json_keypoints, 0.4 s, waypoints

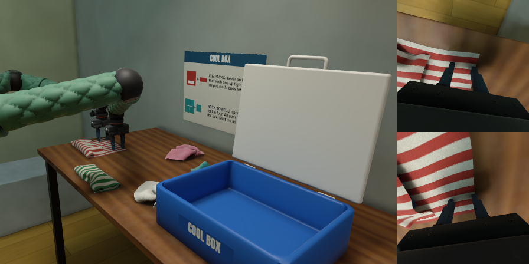R 799 -57 13, 0 0 -100, 99 -16 0, 41. L 826 122 14, 0 0 -100, 99 -16 0, 38. Camera -76 -1317 525, 74 61 -27, 64 -77 3
{"right": {"points": [799.0, -56.4, 133.5, 769.3, -51.9, 13.4, 829.3, -61.5, 13.6]}, "left": {"points": [825.4, 121.9, 133.5, 854.4, 117.1, 13.6, 797.0, 126.3, 13.4]}}

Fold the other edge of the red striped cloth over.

{"right": {"points": [794.7, -55.7, 130.8, 769.8, -52.1, 10.7, 820.0, -60.1, 10.8]}, "left": {"points": [822.5, 122.5, 130.8, 846.6, 118.4, 10.8, 798.7, 126.0, 10.7]}}
